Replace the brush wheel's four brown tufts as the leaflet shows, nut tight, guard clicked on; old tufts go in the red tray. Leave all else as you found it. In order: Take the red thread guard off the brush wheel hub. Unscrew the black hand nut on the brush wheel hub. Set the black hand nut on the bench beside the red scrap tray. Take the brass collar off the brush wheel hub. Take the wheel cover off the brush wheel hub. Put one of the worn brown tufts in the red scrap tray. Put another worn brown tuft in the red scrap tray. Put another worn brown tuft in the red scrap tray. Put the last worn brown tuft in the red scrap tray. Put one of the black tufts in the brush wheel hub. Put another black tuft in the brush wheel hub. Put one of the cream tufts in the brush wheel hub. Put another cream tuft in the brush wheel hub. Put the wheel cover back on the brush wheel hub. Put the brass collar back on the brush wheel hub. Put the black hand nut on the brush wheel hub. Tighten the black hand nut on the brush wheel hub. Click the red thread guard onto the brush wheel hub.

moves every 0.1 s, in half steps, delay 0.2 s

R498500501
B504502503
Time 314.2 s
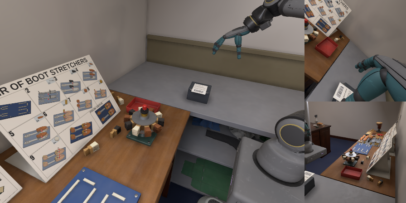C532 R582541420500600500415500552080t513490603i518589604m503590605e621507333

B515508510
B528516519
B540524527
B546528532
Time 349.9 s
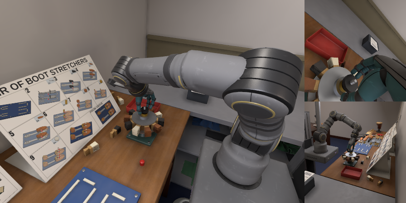C532 R500587380500600500569500573042t513512604i520567606m505567605e541525307

Ri500494500m500495500
R503498501500506500500t500504500i500494500m500495500
Ri500494500m500495500
Rt500499500i500499500m500495500
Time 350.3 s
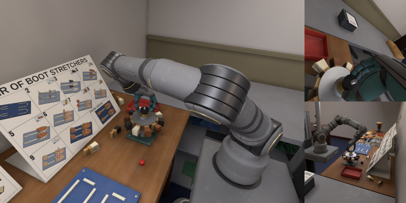C532 R500588380500600500593500536031t513517604i520561606m505561605e531532313

R501500502t500501500i500497499m500499500
Rt501508499i499494499m500498499
Rt501513497i499492498m500496498
hold
R501500502t501513497i499492498m500494498
hold
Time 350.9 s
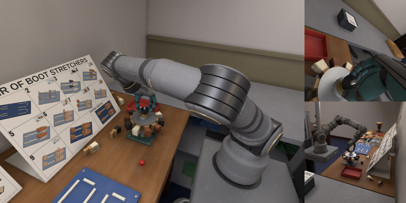C532 R500588380500600500594500535026t513519604i520558605m505558605e531532313

R501500502
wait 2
R501500502500454500500
R501500502500410500500
R501498502500378500500e598438460
R501498502500374500500t500513497
R501498502500372500500t500515496i499492498
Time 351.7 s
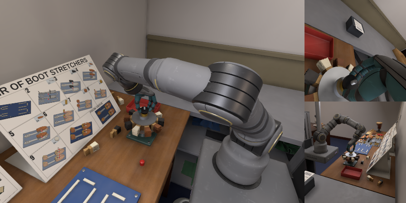C532 R500588380499600500576500565026t514519604i520558605m505557605e541526307

R501498502500372500500t500516496i499491498m500494498
R498498501500372500500t500517496i499490498m500493498
R500500500500374500500
R500500500500382500500
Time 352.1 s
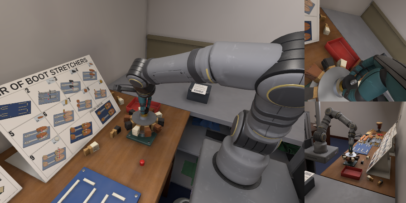C532 R500588380500600499504501600026t514519604i520558606m505558605e563513310

R500500500500390500500
R500500500502398499500
R500500500502404499500
R500500500500406500500
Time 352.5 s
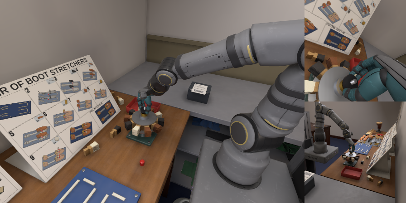C532 R500588380500600499435501576025t513520604i521558606m505558605e579507323

R501500502497404499500
R500500500498396501500
R500500500498388501500
R500498500499380503500
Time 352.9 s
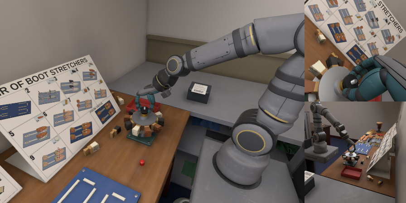C532 R500588380501600500403501525025t513521604i521559606m505559605e581506335

R498498501498374501500
R500498500498372501500
R500498500498370501500
R500498500498370501500
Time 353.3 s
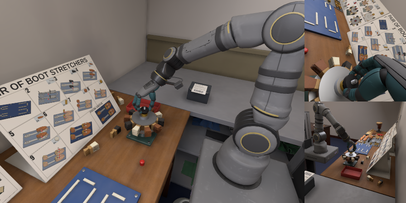C532 R500588380501600501413501451025t513521604i521558606m505559605e567508345

R500498500497372499500
R500498500497372499500
R500498500497390499500t500508498i499494498m500495498
R500498500497430499500t500501500i500499500m500499500
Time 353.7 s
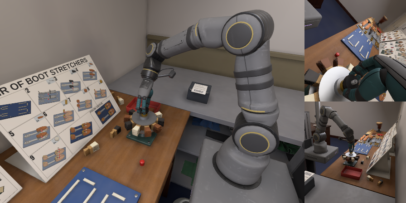C532 R500588380500600501476501403025t512520604i521558606m505558605e552514354

R501498502500468500500t500499500i500501500m500501500
Ri500502500m500502500
Rt500499500i500503500m500503500
Rt500498500i500503500m500503500
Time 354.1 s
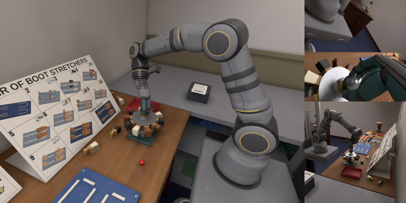C532 R500588380500600501518501402028t512518605i521559606m505559605e548517356

Rt500492500i500508500m500508500
Rt500494500i499507500m500505500
R500498500i499504500
hold
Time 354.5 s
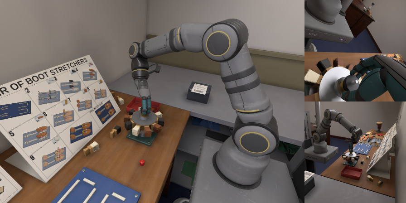C532 R500588380500600501518501402041t512513605i521566606m505566605e548517356

R499498498
hold
R500498500
hold
hold
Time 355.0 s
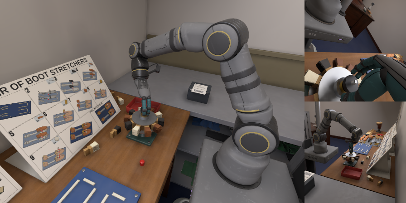C532 R500587380500600501518501402042t512512605i520567606m505567605e548517356

R500500500500546500500
R500500500500590500500
R503498501498622501500
R501498502498626501500
R500498500498628501500
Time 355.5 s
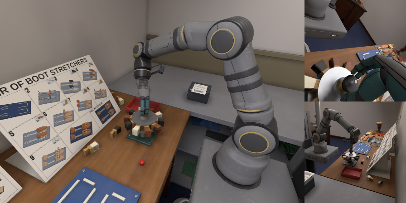C532 R500588380500600501483501401042t512512605i520567606m505567605e554513353

R500498500500628500500
R500498500500628500500
R501500502500626500500
R501500502500622500500
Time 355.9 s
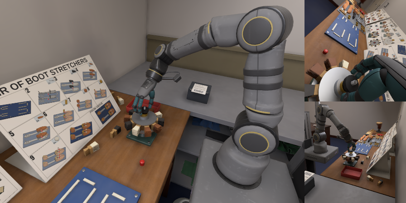C532 R500587380501600500416501445042t512512605i520567606m505567605e570507343

R501500502500618500500
R496496501501610502500e532504439
R496496501501600502500
R496498501501596502500
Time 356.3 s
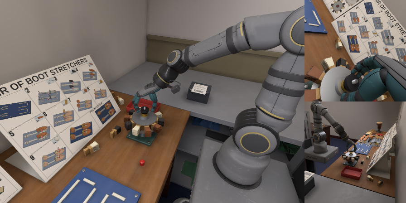C532 R501588380501600499402502520042t512512605i520567606m505567605e582506333

R496500500500598500500
R496500501500602500500e443518419
R499500503500610500500
R499502503500620500500
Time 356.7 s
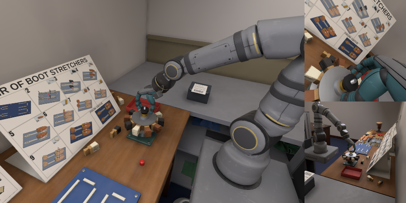C532 R500587380500600499432501573042t512512605i520567606m505567605e577508320

R498502501500626500500e396542441
R498502501500628500500
R500504500500628500500
R500504500500628500500
